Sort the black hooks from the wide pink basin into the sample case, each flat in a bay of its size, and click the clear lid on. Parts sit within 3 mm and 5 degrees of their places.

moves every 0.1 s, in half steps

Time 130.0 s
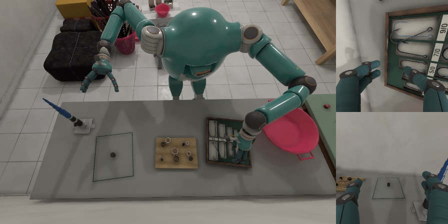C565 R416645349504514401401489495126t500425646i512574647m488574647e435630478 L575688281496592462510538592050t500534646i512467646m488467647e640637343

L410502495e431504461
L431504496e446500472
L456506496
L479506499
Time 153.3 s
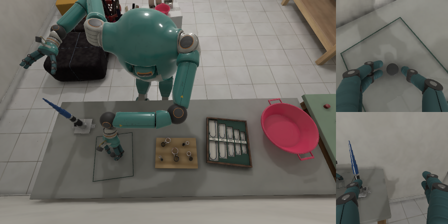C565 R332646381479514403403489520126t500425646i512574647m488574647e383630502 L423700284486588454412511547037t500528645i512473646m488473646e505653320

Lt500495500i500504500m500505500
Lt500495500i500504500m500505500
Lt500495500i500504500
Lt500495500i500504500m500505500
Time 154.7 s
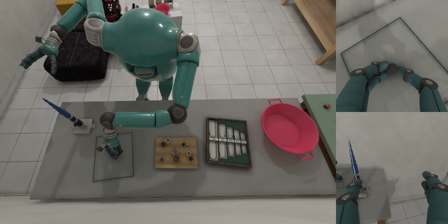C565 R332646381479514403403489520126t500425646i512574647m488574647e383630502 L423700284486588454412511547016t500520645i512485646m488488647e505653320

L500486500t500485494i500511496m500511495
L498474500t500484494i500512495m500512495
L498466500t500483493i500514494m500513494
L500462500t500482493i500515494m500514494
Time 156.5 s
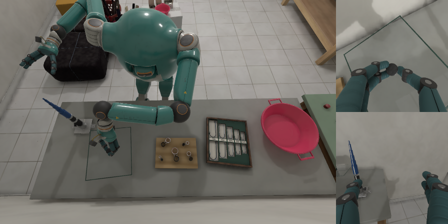C565 R332646382479514403403489520126t500425646i512574647m488574647e383630502 L428677284486588454413511548014t500518645i512486646m488489646e509641317

L602490513500504500500
L604496512500504498500e603504502
L604500512500504498500e603500508
L604500514501504498500e605500516
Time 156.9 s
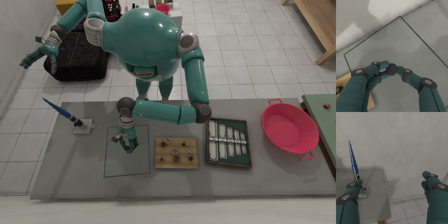C565 R332646381479514403403489520126t500425646i512574647m488574647e383630502 L451675287485587454415512551014t500518645i512486646m488489646e532642317

L604500514501504498500e602498523
L602498513500504498500e604492531
L602500515500504498500e602488539
L604500514500504498500
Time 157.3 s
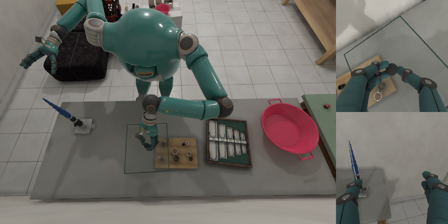C565 R332645381479514403403489520126t500425646i512574647m488574647e383630502 L474675290484587454416513553014t500518645i512486646m488489646e555641324

L602500513501504498500
L602500513501504498500
L602498513500504498500
L602498515500504498500e593448587
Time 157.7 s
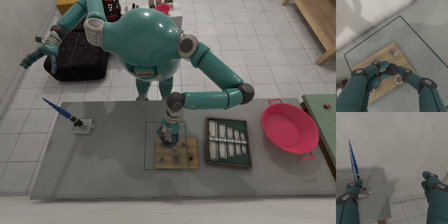C565 R332646381479514403403489520126t500425646i512574647m488574647e383630502 L496675293484588455418514556014t500518645i512486646m488489646e577635338

L602500515t500481492i500518492e583430595
L602500515500504500500
L602498513500504498500
L602500515501504498500
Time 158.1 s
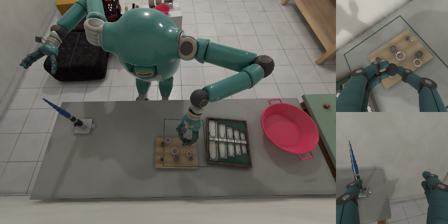C565 R332645381479514403403489520126t500425646i512574647m488574647e383630502 L519675296483588455420515558014t500518645i512486646m488489646e593618361

L604500512502504500500
L604498512500504500500
L602496513500504498500e482410578
L602496513500504498500e483438566
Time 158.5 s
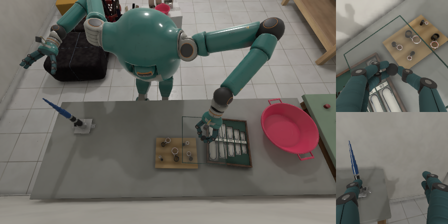C565 R332646382479514403403489520126t500425646i512574647m488574647e383630502 L542676299483588456422515561014t500518645i512486646m488489646e592594381

L603498510
L604498512498504499500
L604498512
L599504511500504498500
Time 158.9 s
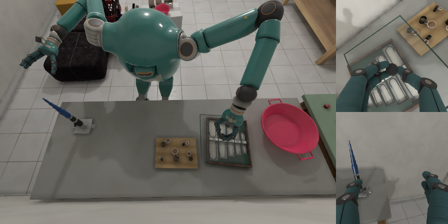C565 R332645381479514403403489520126t500425646i512574647m488574647e383630502 L565675302482587455424517563014t500518645i512486646m488489646e590588392

L585526511500506498500
L564548509
L534552506
L511544502500502498500
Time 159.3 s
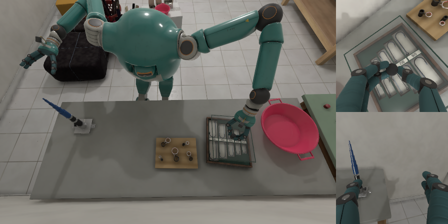C565 R332645381479514403403489520126t500425646i512574647m488574647e383630502 L579684303481587455426517565014t500518645i512486646m488489646e593592393

L500530500
L498518500
L500508502
hold
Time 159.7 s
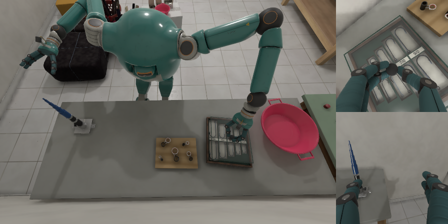C565 R332645381479514403403489520126t500425646i512574647m488574647e383630502 L579689303481587455426518565014t500518645i512486646m488489646e593594390

L500498500
hold
hold
L496502499
L493504496500502500500
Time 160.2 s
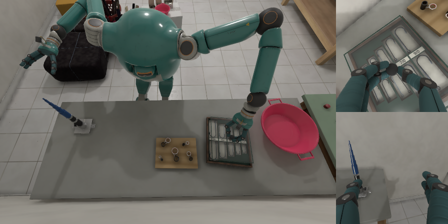C565 R332645381479514403403489520126t500425646i512574647m488574647e383630502 L579689303482588455426518565014t500518645i512486646m488489646e593594390

L492506494500502498500
L495508495500502498500
L496510499
L498510499
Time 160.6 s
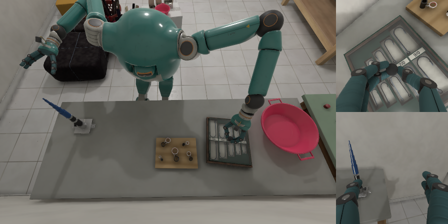C565 R332646381479514403403489520126t500425646i512574647m488574647e383630502 L578691302482588456427518566013t500518645i512486646m488489646e593595388

L500510500
L500512500
L500512502
L500512500
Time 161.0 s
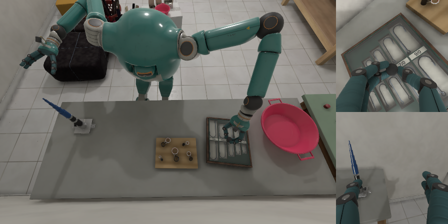C565 R332645381479514403403489520126t500425646i512574647m488574647e383630502 L577694302482588456427518566013t500518645i512486646m488489646e594596386

L500512500
L500512500
L500516500
L500522500
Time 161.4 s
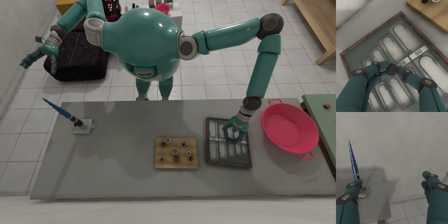C565 R332646382479514403403489520126t500425646i512574647m488574647e383630502 L577695302482587455427519566013t500518644i512486646m488489646e594596386

L500526500
L500532502t500480492i500516494
L502536500
L502540500
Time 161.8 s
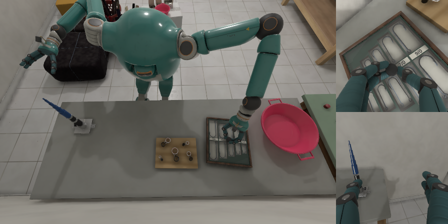C565 R332646382479514403403489520126t500425646i512574647m488574647e383630502 L577696302482587454427519566013t500517644i512486646m488488645e594597385

L502540500
hold
hold
L502528500
L502516500
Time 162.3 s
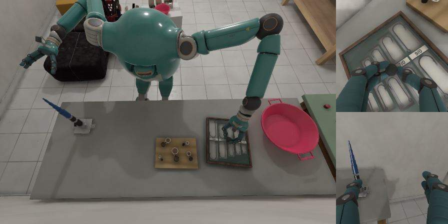C565 R332646382479514403403489520126t500425646i512574647m488574647e383630502 L577696302482587455427519566013t500517644i512485646m488488645e594597385

L502504500
L501494498
L500492498
hold
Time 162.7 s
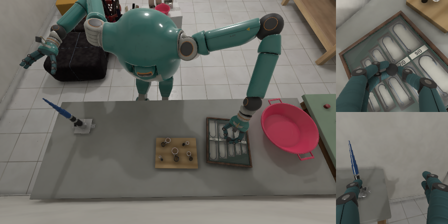C565 R332645381479514403403489520126t500425646i512574647m488574647e383630502 L577695302482588456427518566013t500518645i512486646m488489646e594596386

hold
L500498500t500484493i500512495m500511495
Lt500494498i500504499m500504499
L500500500t500501500i500499500m500499500
Lt500502500i500498500m500498500
Lt500503500i500497500m500497500
L500498500t500503500i500496500m500496500
L501486504t500513500i500487500m500483500
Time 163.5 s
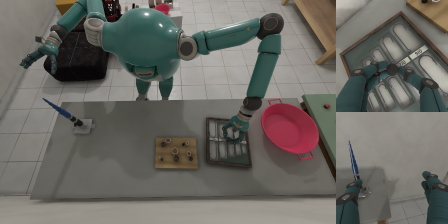C565 R332645381479514403403489520126t500425646i512574647m488574647e383630502 L577695302482588455427519566021t500522645i512483647m488485646e594596386

L504472509t500520500i500480500m500474500
L506454517t500520500i500477500m500475500
L507440521t500512500
L508432523
